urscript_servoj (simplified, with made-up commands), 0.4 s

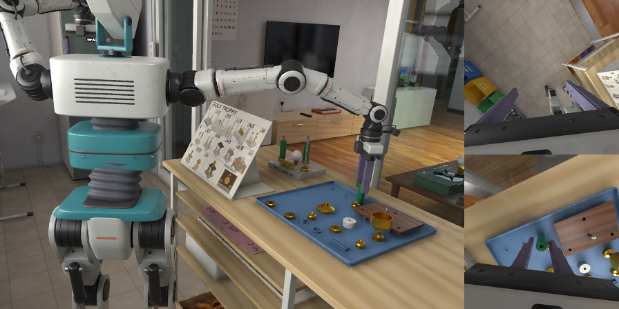R joints 36 107 -105 40 -23 67 6, 21 -826 70, 0 0 -100, -100 2 0, 42. L joints 141 31 -123 77 -48 99 -144, 476 223 382, 0 0 -100, 0 -100 0, 128. Torso joints 390. Base. Camera -1176 -315 567, 95 -5 -32, -4 -100 5
right: servoj([0.6267, 1.8687, -1.8343, 0.6974, -0.4057, 1.1636, 0.1106])
right: rq_move(172)
left: servoj([2.4692, 0.5386, -2.1452, 1.3422, -0.8464, 1.7214, -2.5063])
left: rq_move(0)
set_torso([0.390])
set_base([0.000, 0.000, 0.0000])

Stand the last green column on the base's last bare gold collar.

right: servoj([0.6473, 1.8423, -1.8806, 0.6877, -0.3818, 1.1399, 0.1034])
set_base([0.000, 0.000, 0.0006])
